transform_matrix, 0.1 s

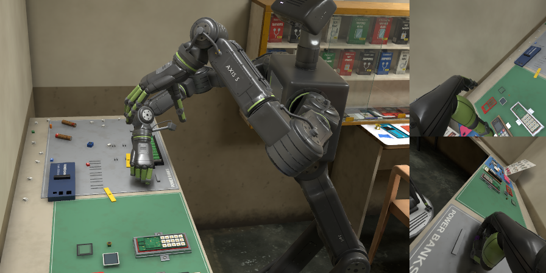R 476 -82 1, 0 0 -100, -9 100 0, 2, tips 17 33 106, 19 57 108, 6 43 74, -10 40 66, -21 39 59. L 446 311 412, 0 0 -100, -100 0 0, 96, tips 15 12 123, 21 -106 124, 4 -106 125, -13 -107 122, -28 -104 102. Base. Camera 439 1315 840, -10 -90 -43, -99 7 7
right matrix: -0.996 -0.085 0.004 0.476 -0.085 0.996 0.002 -0.082 -0.004 0.001 -1.000 0.001; gripper: 0.002; thumb: 0.017 0.033 0.106; index: 0.019 0.057 0.108; middle: 0.006 0.043 0.074; ring: -0.010 0.040 0.066; little: -0.021 0.039 0.059
left matrix: 0.000 -1.000 -0.002 0.446 -1.000 0.000 -0.002 0.311 0.002 0.002 -1.000 0.412; gripper: 0.096; thumb: 0.015 0.012 0.123; index: 0.021 -0.106 0.124; middle: 0.004 -0.106 0.125; ring: -0.013 -0.107 0.122; little: -0.028 -0.104 0.102
base: 0.000 0.000 0.000

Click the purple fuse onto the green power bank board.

right matrix: -0.996 -0.085 0.004 0.476 -0.085 0.996 0.002 -0.082 -0.004 0.001 -1.000 0.000; gripper: 0.000; thumb: 0.018 0.038 0.103; index: 0.019 0.052 0.105; middle: 0.006 0.043 0.071; ring: -0.010 0.040 0.063; little: -0.020 0.039 0.056
